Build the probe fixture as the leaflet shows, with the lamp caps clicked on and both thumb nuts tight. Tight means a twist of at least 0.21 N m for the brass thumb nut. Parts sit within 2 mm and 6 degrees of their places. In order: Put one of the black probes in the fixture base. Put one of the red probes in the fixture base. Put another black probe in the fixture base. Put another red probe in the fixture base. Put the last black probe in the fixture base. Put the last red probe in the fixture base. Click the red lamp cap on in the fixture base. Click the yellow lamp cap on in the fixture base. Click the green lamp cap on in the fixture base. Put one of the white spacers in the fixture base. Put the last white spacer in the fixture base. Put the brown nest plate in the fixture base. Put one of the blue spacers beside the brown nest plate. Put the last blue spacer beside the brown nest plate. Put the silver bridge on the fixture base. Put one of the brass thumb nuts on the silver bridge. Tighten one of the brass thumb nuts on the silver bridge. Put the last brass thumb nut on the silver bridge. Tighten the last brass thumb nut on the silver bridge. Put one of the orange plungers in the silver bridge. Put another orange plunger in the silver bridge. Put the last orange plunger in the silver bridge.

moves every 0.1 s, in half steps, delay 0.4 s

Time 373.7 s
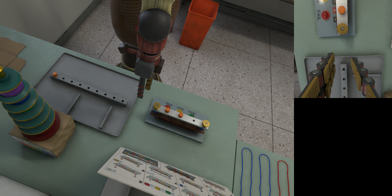C557 R514644350501600500468500405034e517497420

R394502535499502503500
R395504537
R395504537
R397502536
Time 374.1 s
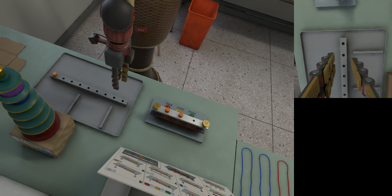C557 R492645358501600500468500405034e505495424

R397504536
R397506536
R397508536
R396512535
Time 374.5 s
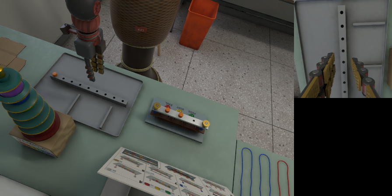C557 R466647367501600499467500406034e490496429

R400520533
R402530534501502502500
R417542530
R437556522
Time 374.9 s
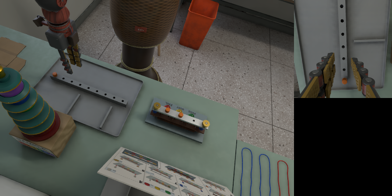C557 R446649374501600499467500406034e481497431

R462558513
R485548506
R499530503
hold
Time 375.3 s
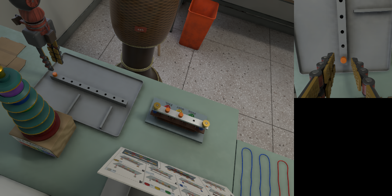C557 R425659382501600500466500406034e465507432

hold
hold
hold
hold
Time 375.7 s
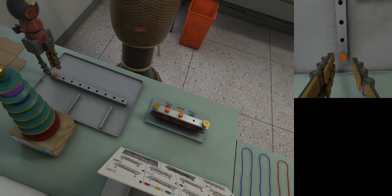C557 R423667382500600500466500406034e462512430

hold
R505496502
hold
hold
R503496501
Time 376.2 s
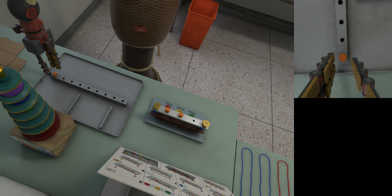C557 R423666382500600500466500406034e462512430

hold
R503498501
R503504501
R503512501
R503518501
R503522501
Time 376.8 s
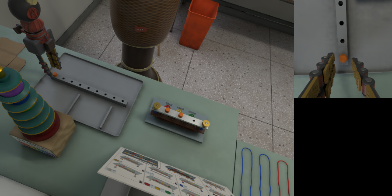C557 R423666382500600500466500406034e463512430

R503518501
R503510501
hold
R502498504
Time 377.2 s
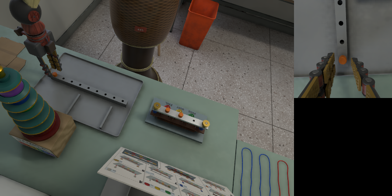C557 R423669382500600500466500406034e462514429

hold
hold
R503496501500500500466
hold
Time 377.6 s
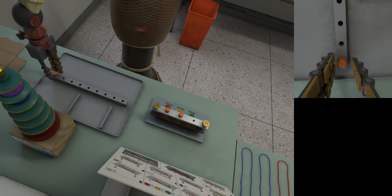C557 R424673382500600500466500406034e461517428

hold
R502496504
hold
hold
hold
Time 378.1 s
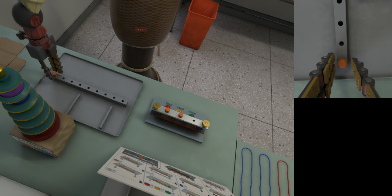C557 R424673382500600500466500406034e461517428

hold
hold
hold
hold
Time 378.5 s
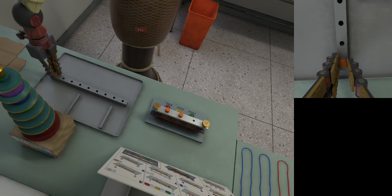C557 R424673382500600500466500406016e461517428

hold
hold
R502496504
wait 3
R503476501
R503452501
R507426501
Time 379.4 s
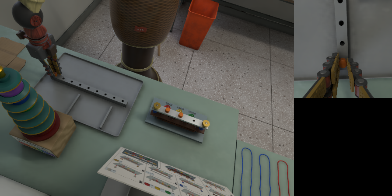C557 R424673382500600500466500406015e461516428

R517414498
R536412488
R560422482
R580438476
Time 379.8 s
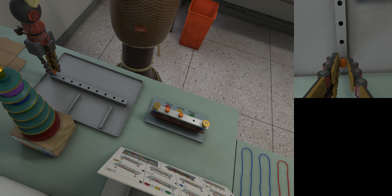C557 R424666382500600500466500406015e463513429

R591450470
R597462469
R601470469
R603478468
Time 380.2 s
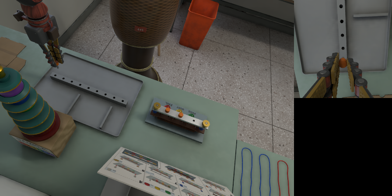C557 R433649379499600500466499406015e472500434

R603482468
R603486468
R603488468499498498500
R603492468
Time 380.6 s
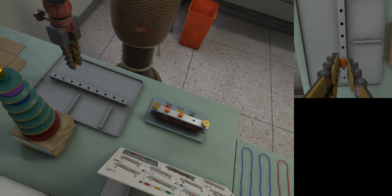C557 R454642371499600500466500406015e484494433

R603492468
R605492467
R604492465
R602494466
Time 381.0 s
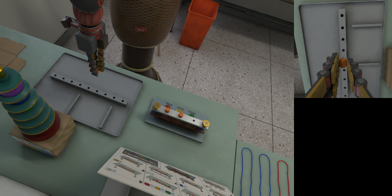C557 R476639363499600500467500406015e496491430

R602494466
R603494468
R600492467
R600494467
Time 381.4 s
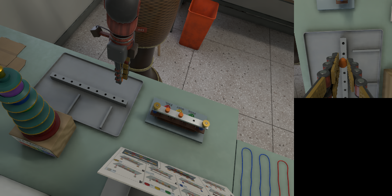C557 R499638355499600500467500406015e507492427

R600492467499498498500
R600492467
R600494467
R599500468
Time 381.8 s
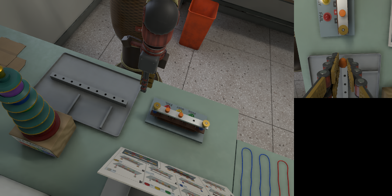C557 R521637348499600500467500406015e518494423

R599504468
R599512468
R592520469
R576536476
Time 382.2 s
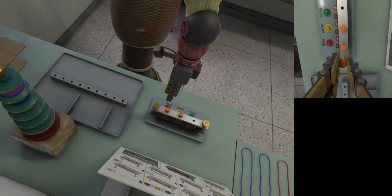C557 R544637340499600500468500405015e530498419

R554548483
R529546491
R508536498
R497518504
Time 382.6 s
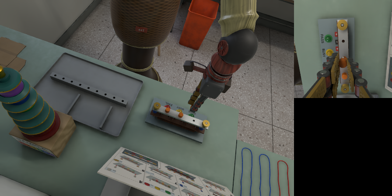C557 R565641332499600501468500405015e541506413

hold
R497496504
hold
hold
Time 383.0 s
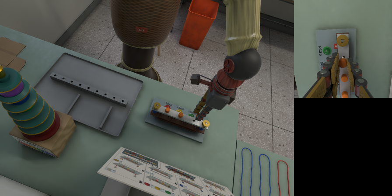C557 R571651330500600500468500405015e546514409

R498496501
R496496502
R494496501
hold
